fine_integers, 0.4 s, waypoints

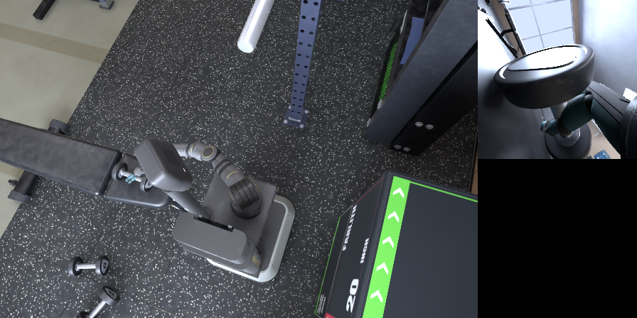R 13 607 506, -47 58 -66, -76 11 64, 45, tips 13 11 105, 18 68 105, 4 68 105. Camera -210 -201 2013, 30 20 -93, 34 -94 -10
1346,60672,50557,16229,-22999,-12628,4490,1289,1069,10451,1769,6829,10519,351,6810,10513

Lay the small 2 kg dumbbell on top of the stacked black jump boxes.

1370,60669,50601,16285,-22996,-12620,3385,1294,1674,10453,1767,6203,10520,353,6173,10513
